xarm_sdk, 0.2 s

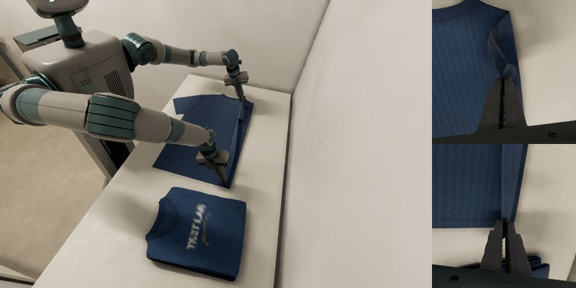R 647 92 53, 36 11 -93, 89 27 37, 6. L 465 587 102, 36 11 -93, 89 27 37, 3. Base. Camera 853 -334 839, -33 56 -76, 83 55 4
right.set_servo_cartesian([647.0, 92.1, 53.2, 158.1, 0.0, 106.8])
right.set_gripper_position(38)
left.set_servo_cartesian([464.7, 586.7, 101.9, 158.1, 0.1, 106.7])
left.set_gripper_position(22)
base.move(0.0, 0.0, 0.0)

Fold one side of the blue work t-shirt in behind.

right.set_servo_cartesian([646.4, 92.0, 53.0, 158.0, 0.0, 106.8])
right.set_gripper_position(49)
left.set_servo_cartesian([464.6, 586.5, 102.2, 158.0, 0.1, 106.7])
left.set_gripper_position(11)
